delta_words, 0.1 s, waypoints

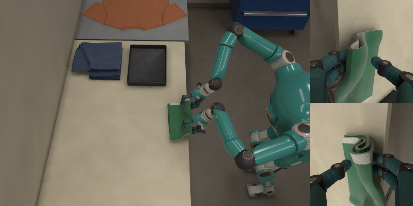R 175 1588 1129, -60 80 1, 80 60 1, 34, tips 0 -26 145, 12 24 147, -12 25 147. L 171 1590 966, -59 80 0, -80 -59 1, 33, tips 0 26 146, 12 -25 147, -12 -25 147. Base. Camera 1651, 0 81 58, 100 0 0

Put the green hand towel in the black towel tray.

R right 0 tipnear 1 open 1t500500500i500500500m500500500 L right 0 tipaway 0 open 1t500500501i500500500m500501500 B500500500
